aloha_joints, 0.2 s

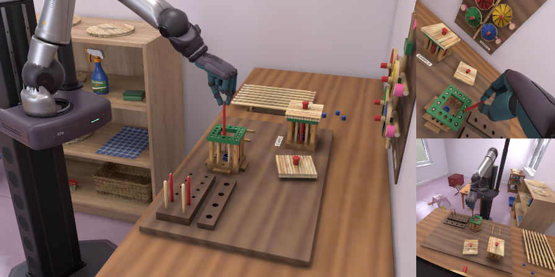R joints -62 21 -45 103 -138 -25 144, 533 241 237, 7 3 -100, 88 46 8, 0, tips 15 37 125, 16 55 126, 7 45 65, -10 42 58, -22 41 52. Torso joints 671. Base. Camera 1224 -633 684, -58 68 -45, 76 65 0
[-1.084, 0.359, -0.793, 1.801, -2.411, -0.435, 2.506, 0.00, 0.015, 0.037, 0.125, 0.016, 0.055, 0.126, 0.007, 0.045, 0.065, -0.010, 0.042, 0.058, -0.022, 0.041, 0.052, 0.671, 0.000, 0.000, 0.000]

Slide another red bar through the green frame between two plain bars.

[-1.069, 0.369, -0.776, 1.808, -2.391, -0.421, 2.486, 0.00, 0.016, 0.045, 0.122, 0.017, 0.048, 0.123, 0.007, 0.045, 0.065, -0.011, 0.042, 0.058, -0.021, 0.040, 0.053, 0.671, 0.000, 0.000, 0.000]
